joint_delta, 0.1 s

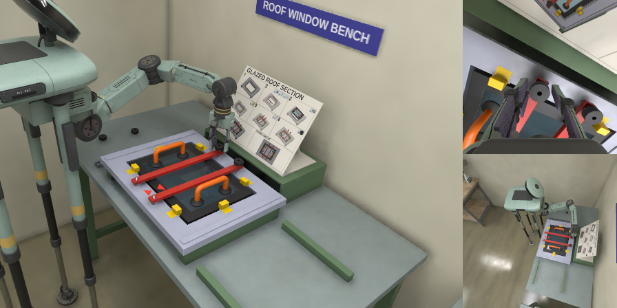R joints -10 110 84 95 -110 -94 -106, 618 -333 135, 0 0 -100, 34 -94 0, 43. Torso joints 603. Base. Camera -386 -1246 953, 65 55 -53, 68 -73 8

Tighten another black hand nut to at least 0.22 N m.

R498511510502491512229500
